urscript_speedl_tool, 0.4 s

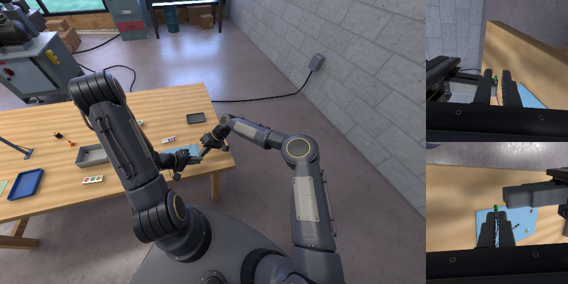R -57 667 419, -58 78 -25, -71 -63 -31, 4. L -69 661 382, 78 53 34, -48 85 -21, 13. Camera 1534, 0 80 60, 100 0 0

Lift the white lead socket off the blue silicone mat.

speedl(in_tool([0.000, 0.000, 0.000, 0.00, 0.00, 0.00]), a=5) # right
rq_move(254) # right
speedl(in_tool([-0.003, 0.000, 0.006, 0.01, 0.00, -0.04]), a=5) # left
rq_move(224) # left
